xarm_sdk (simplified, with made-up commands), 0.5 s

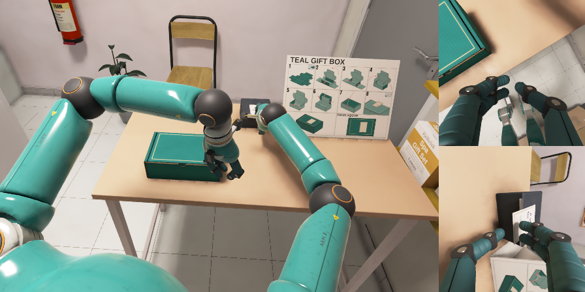R 834 -84 81, 75 24 -61, 58 20 79, 22, tips 0 -20 145, 12 19 147, -12 19 146. L 459 -60 155, 24 -8 -97, -33 -94 0, 8, tips 0 13 146, 12 -12 146, -12 -12 146. Base. Camera -10 -175 667, 72 21 -66, 31 -95 4
right.set_servo_cartesian([834.1, -84.2, 81.2, 127.7, 0.6, 108.0])
right.set_gripper_position(151)
right.move_thumb(0.0, -20.3, 145.1)
right.move_index(11.5, 19.5, 146.6)
right.move_middle(-11.5, 19.1, 146.5)
left.set_servo_cartesian([459.3, -59.9, 155.3, -179.9, -14.6, -19.2])
left.set_gripper_position(54)
left.move_thumb(0.0, 13.5, 145.6)
left.move_index(11.5, -11.5, 146.3)
left.move_middle(-11.5, -11.7, 146.3)
base.move(0.0, 0.0, 0.0)

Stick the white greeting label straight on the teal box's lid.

right.set_servo_cartesian([851.6, -78.3, 81.2, 127.5, 0.6, 108.0])
right.set_gripper_position(69)
right.move_thumb(0.0, -14.2, 145.1)
right.move_index(11.5, 12.0, 146.7)
right.move_middle(-11.5, 11.6, 146.6)
left.set_servo_cartesian([459.2, -60.1, 155.4, -179.9, -14.6, -19.2])
left.set_gripper_position(55)
left.move_thumb(0.0, 13.3, 145.5)
left.move_index(11.5, -11.6, 146.2)
left.move_middle(-11.5, -11.8, 146.3)
base.move(-0.1, 0.0, 0.0)
